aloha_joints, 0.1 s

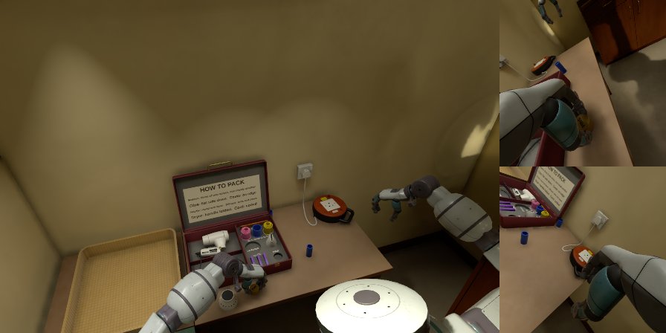R joints 122 83 -70 100 98 -68 -9, 709 -520 226, 1 0 -100, 90 44 1, 58, tips 22 19 153, 30 97 155, 5 97 155. L joints 107 62 -76 119 94 -57 -23, 633 152 30, 0 0 -100, -26 97 0, 35, tips 22 -31 153, 30 -87 154, 6 -86 155. Torso joints 274. Base. Camera -149 355 1249, 80 -21 -57, -27 -96 -3
[1.871, 1.076, -1.324, 2.076, 1.642, -0.994, -0.399, 0.29, 0.022, -0.031, 0.153, 0.030, -0.087, 0.154, 0.006, -0.086, 0.155, 2.134, 1.443, -1.223, 1.741, 1.702, -1.194, -0.155, 0.48, 0.022, 0.019, 0.153, 0.030, 0.097, 0.155, 0.005, 0.097, 0.155, 0.274, 0.000, 0.000, 0.000]

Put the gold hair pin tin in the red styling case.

[1.883, 1.077, -1.312, 2.080, 1.654, -1.011, -0.391, 0.17, 0.022, -0.040, 0.151, 0.029, -0.081, 0.153, 0.006, -0.081, 0.154, 2.134, 1.443, -1.223, 1.741, 1.702, -1.194, -0.155, 0.48, 0.022, 0.019, 0.153, 0.030, 0.097, 0.155, 0.005, 0.097, 0.155, 0.274, 0.000, 0.000, 0.000]
